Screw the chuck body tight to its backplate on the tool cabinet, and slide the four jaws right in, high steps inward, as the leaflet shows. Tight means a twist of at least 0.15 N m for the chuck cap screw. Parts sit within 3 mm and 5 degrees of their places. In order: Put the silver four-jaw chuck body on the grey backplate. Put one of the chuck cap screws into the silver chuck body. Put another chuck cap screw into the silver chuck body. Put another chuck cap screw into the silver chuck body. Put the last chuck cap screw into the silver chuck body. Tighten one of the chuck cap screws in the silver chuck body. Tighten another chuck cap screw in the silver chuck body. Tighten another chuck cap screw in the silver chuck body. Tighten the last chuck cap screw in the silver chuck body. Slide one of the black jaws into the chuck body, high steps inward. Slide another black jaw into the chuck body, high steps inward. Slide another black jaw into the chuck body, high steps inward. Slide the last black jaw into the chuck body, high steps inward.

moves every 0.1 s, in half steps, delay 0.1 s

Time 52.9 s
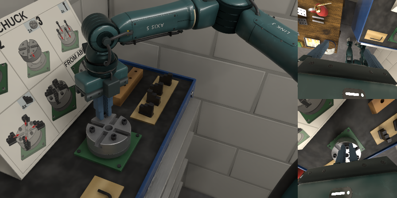C539 R481628385500600500581500559012e551568411 L457575274499600500539500592110e498530211

R500500500500610500500
R500500500500608500500
R500502500500608500500
R502502500500608500500e498488496
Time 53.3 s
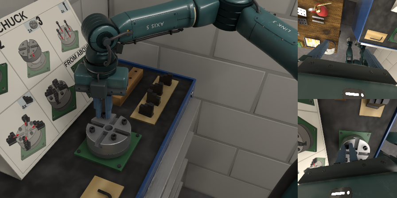C539 R481628385500600501598500483012e551566411 L457575274499600500539500592110e498529211

R502502500498608500500
R502502500498610500500
R502502500500608498500
R502502500500608498500
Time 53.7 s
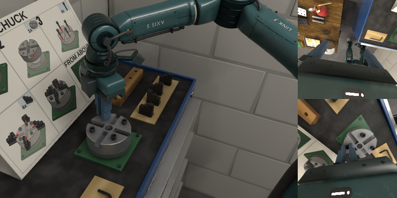C539 R481628385500600500556500417012e551564411 L457575274499600500539500592110e498530211

R502502500500610498500e500488496
R502502500500608500500
R502502500500608500500
R502502500500610498500
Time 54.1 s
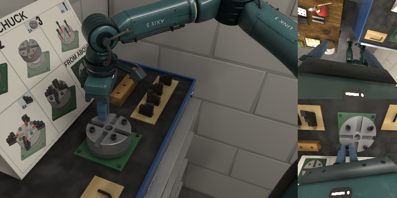C539 R481628385500600501479500402012e551562410 L457575274499600500539500592110e498530211

R502502500500610498500
R502502498500610500500e497486494
R502502498500608500500
R502502498498608498500
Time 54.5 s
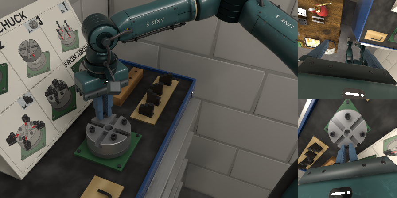C539 R481628385500600501415500448012e551560409 L457575274499600500539500592110e498530211

R502502498498610498500
R502502498500608500500
R500502498500608500500e497482492
R500502498498608500500
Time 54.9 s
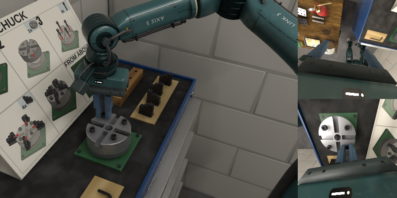C539 R481628385500600501403500526012e550558409 L457575274499600500539500592110e498530211

R500502498498602500514
R500502498500564498510
R500500500500524498500
hold
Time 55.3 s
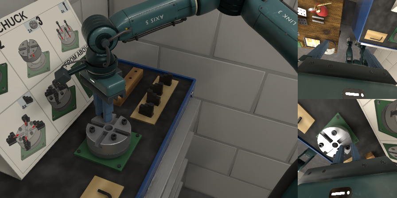C539 R481628384501600501434500575022e550555407 L457575274499600500539500592110e498529211

hold
hold
hold
R500500500500454502500
R500500500500410502500
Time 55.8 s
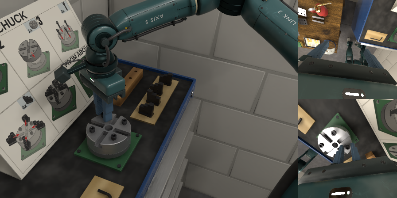C539 R481628385501600500434500575022e550555407 L457575274499600500539500592110e498529211

R500500500500392500500
R500500500500392500500
R500500500500390500500e500508502
R500502500500390500500
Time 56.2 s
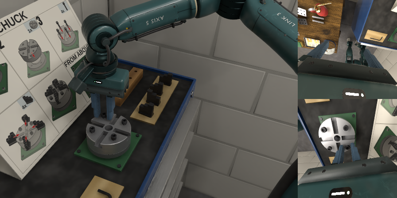C539 R481628385500600500401500513022e550558409 L457575274499600500539500592110e498529211

R500500500500390502500
R500500500500392502500
R500500500502392500500
R500500500500390500500
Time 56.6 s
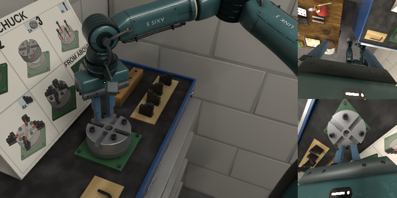C539 R481628385500600500422500437022e551560410 L457575274499600500539500592110e498530211

R500500500500390500500e500506502
R500502502500392500500
R500500500500392500500
R500500500500392500500
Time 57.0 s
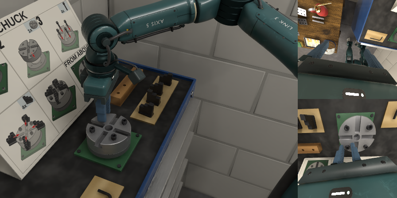C539 R481628385500600500492500400022e550562410 L457575274499600500539500592110e498530211

R500500500500390502500
R500500500500390500500e502504502
R500500500500390500500
R498500500500392500500
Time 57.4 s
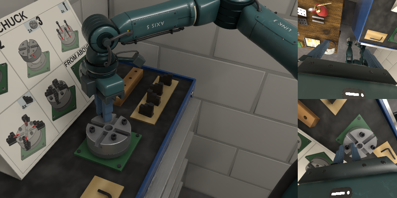C539 R481628385500600500567500426022e551564411 L457575274499600500539500592110e498530211

R500500500500392500500
R500500500500392500500
R502500500500390500500e500506502
R500500500500390500500
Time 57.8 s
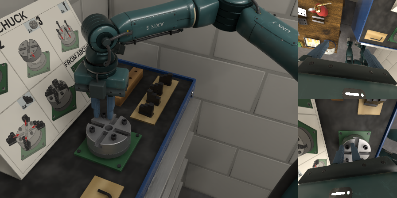C539 R481628385500600500600500497022e551566411 L457575274499600500539500592110e498530211

R500500500500392500500
R500502500500392500500e500502500
R500500500500392500500
R500500500500390500500
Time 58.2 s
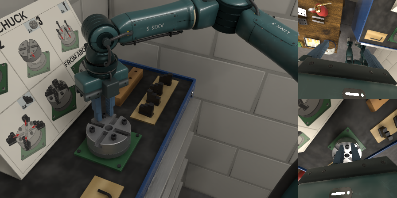C539 R481628385500600500571500570022e551567411 L457575274499600500539500592110e498529211

R500500500500390500500
R500500500500398500500
R500500500500436500500
R500500500500476500500
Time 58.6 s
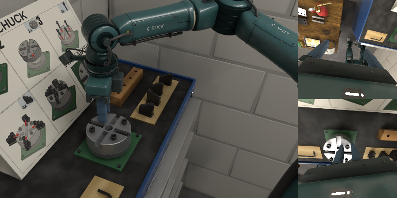C539 R481628385500600500500500600022e551569412 L457575274499600500539500592110e498530211

hold
hold
R500500500500500500478
hold
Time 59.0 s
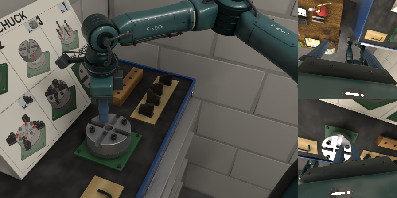C539 R481628385500600500490500599022e551569412 L457575274499600500539500592110e498530211

hold
hold
R500500500500508500500
R500500500500546500500
